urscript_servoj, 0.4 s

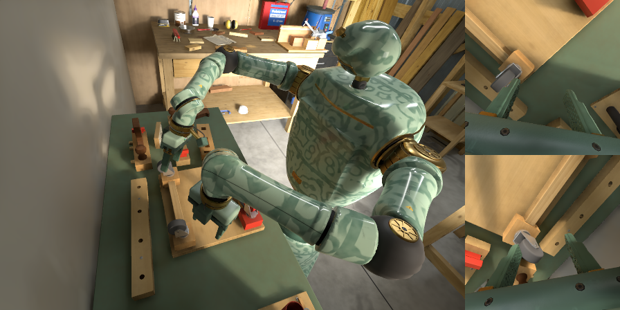R joints 111 22 -105 80 -113 81 -104, 618 -101 148, 31 7 -95, 61 75 25, 66. L joints 106 31 -94 84 -117 102 -126, 567 153 160, 8 -6 -99, -54 84 -10, 66. Torso joints 306. Base. Camera 664 425 671, -33 -66 -68, -93 36 11
servoj([1.9307, 0.3886, -1.8387, 1.3943, -1.9749, 1.4125, -1.8211]) # right
rq_move(103) # right
servoj([1.8542, 0.5441, -1.6439, 1.4679, -2.0362, 1.7845, -2.2058]) # left
rq_move(103) # left
set_torso([0.306])
set_base([0.000, 0.000, 0.0000])

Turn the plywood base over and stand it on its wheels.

servoj([1.8610, 0.3560, -1.7583, 1.2463, -1.8511, 1.4522, -1.7423]) # right
servoj([1.8420, 0.5763, -1.6201, 1.3672, -1.9035, 1.9118, -2.1799]) # left
